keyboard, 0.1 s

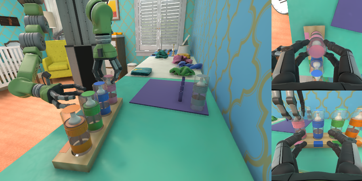R -247 225 473, 98 14 -14, -15 0 -99, 61, tips 19 -39 147, 18 39 147, -18 38 146, -18 -39 147. L -127 178 539, 0 100 -1, 98 -1 -20, 34, tips 19 24 145, 18 -26 145, -18 -25 145, -18 24 146. Base. Camera 322, -2 40 92, 100 5 0

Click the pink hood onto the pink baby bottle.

R> x1 L> f3 w1 x15
